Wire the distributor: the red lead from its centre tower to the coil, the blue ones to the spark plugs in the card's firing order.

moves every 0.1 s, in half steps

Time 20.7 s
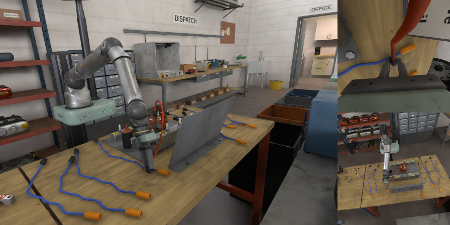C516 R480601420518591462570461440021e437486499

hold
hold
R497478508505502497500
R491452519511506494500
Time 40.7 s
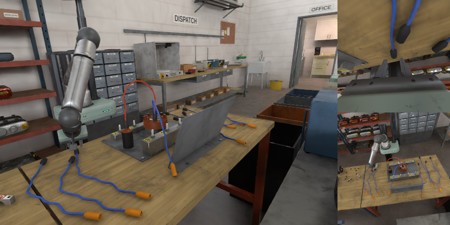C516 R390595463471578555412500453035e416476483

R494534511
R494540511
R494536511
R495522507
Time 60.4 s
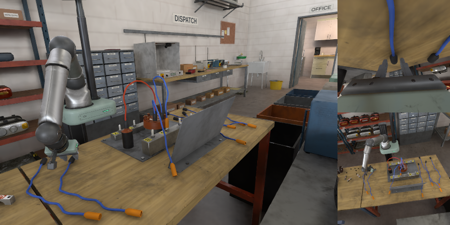C516 R392602446489577563401500484035e396485465

R499522508498500500500
hold
hold
R500500500500500500465
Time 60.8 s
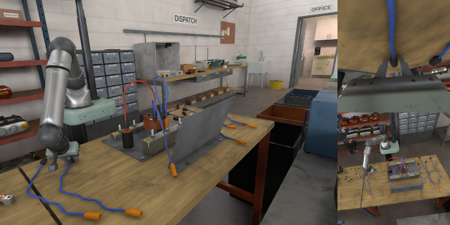C516 R392604446490578562401500484032e396486465

hold
hold
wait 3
R507470509496502501500
R513440520489502504500
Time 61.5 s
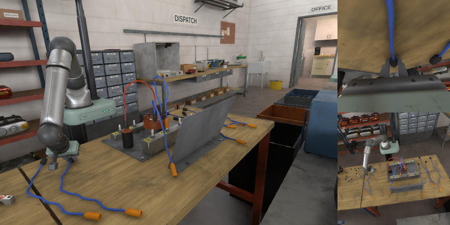C516 R392601447490578561401499485021e396483466

R522428536481502507500
R532430548474504510500
R541434558470504509500
R544442562468504509500
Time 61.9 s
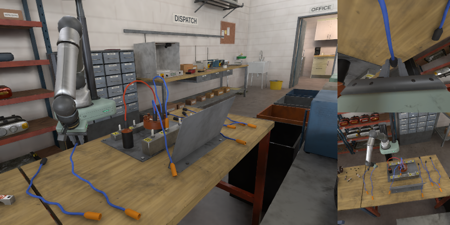C516 R399586457486588545401491488021e400462484

R546448565466506508500
R548454565466506506500
R552460566467504504500
R556466564465502502500
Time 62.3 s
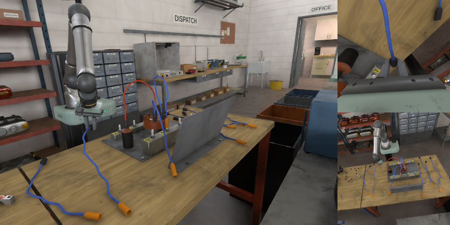C516 R410575472483596522401484495021e401446509

R560472565464500500500
R564476566466498498500
R568482567466496496500
R570490565466496496500
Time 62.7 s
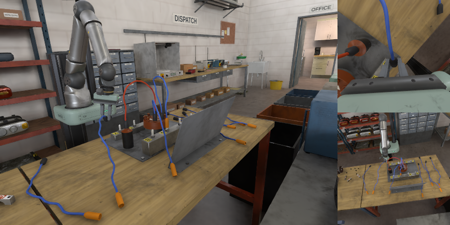C516 R424570487484599494401484498021e400438530

R574496566467494494500
R578500564467492492500
R578504562467492490500
R579508560469492491500
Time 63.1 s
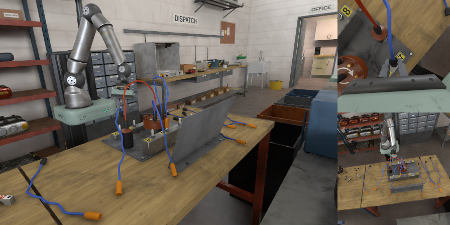C516 R441570501491595469401489496021e405439548

R581508561469490491500
R581508557467490490500
R577506546467490490500
R569500532467492490500
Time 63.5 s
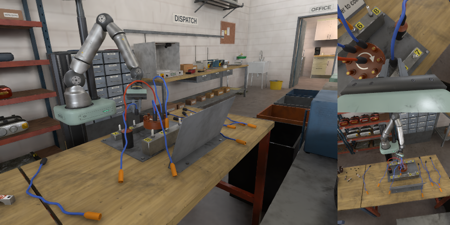C516 R459572513500585447401494491021e413448572

R555490512465494490500
R542484493465494490500
R526492478469496491500
R513500472475498492500
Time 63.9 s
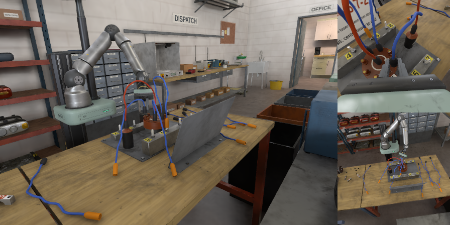C516 R468569513508568428401499488021e417461592

R505502481485498495500
hold
R498500498
hold
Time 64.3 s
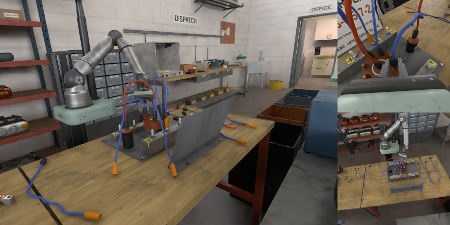C516 R469570510510563423401500487021e418467598

R500502500
R500508500498500502500
R498514498496500501500
R498522498496500501500
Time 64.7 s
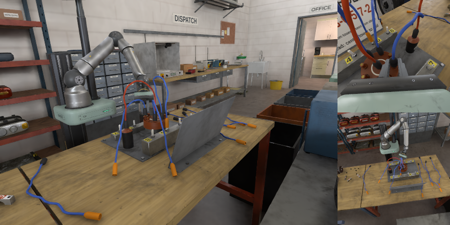C516 R469571510510562422401500487021e419469599

R500528500
R500530498502498500500
R499528496504498501500
R499518496
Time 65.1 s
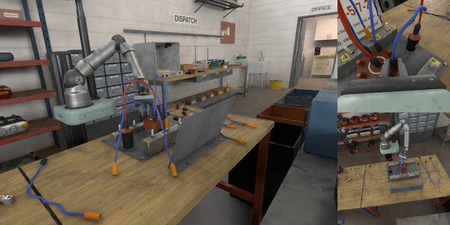C516 R469576510511562422401500486021e421474601

R499516496
hold
hold
R498506498502500500500
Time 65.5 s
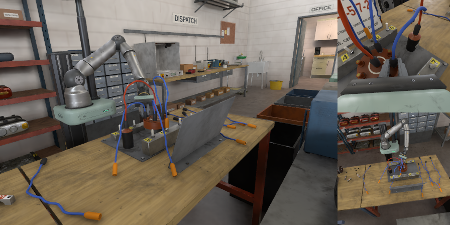C516 R469576510510562422401499486021e421474601

R498500500500500500500
R498498500
hold
R498498500498502500500
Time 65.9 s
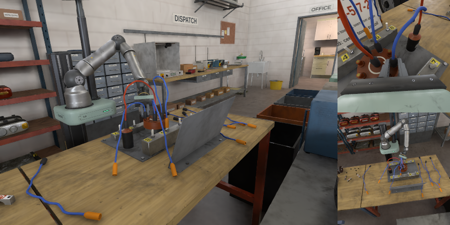C516 R469576510511562422401500486021e421474602

hold
hold
R498498500500500500510
R498498500500500500506
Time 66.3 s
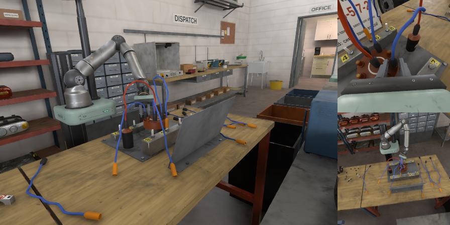C516 R469576510510561422401500487031e421474602

R501496504
R498478524
R494456544500500500503
R493430541500502500500
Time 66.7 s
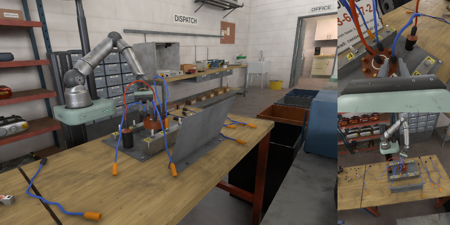C516 R468569516510561422401500487030e416468602

R495410528500504500500
R496400511500504498500
R496396497500506498500
R496398485500506498500
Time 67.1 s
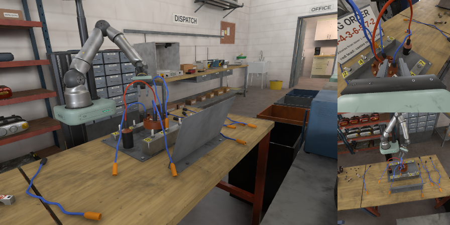C516 R467546518508562422400501490030e402452593

R498398477500506498500e448442436
R497400469500508498500e453450433
R497404457501508496500
R494416442503510494500
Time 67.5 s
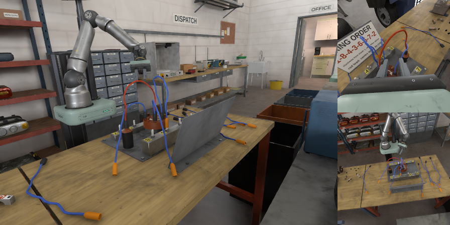C516 R466525510506563423400504496030e390440578

R492430428507510495500
R493454412511510494500
R488480403512510492500
R489502401514508490500
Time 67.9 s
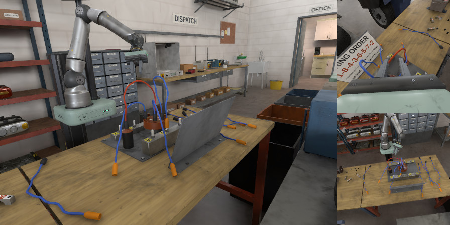C516 R464517491503570428400509504030e387435564

R488516403516508489500
R487526402517506487500
R484532406517504485500
R481540409517504483500
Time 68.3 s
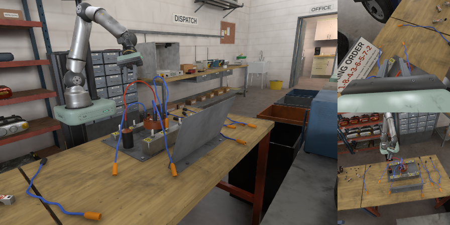C516 R460523469508578438402518511030e392435555

R481546411517504483500
R480554419517502485500
R478562425517500485500e535512441
R476570429517500487500e537516437
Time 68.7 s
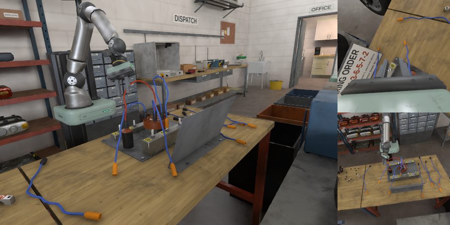C516 R456536451517584449405528515030e399437544

R475574435514500488500e529518426
R474576439512498488500e519518414
R473578443512498488500e508522406
R475580447512498490500e499526402
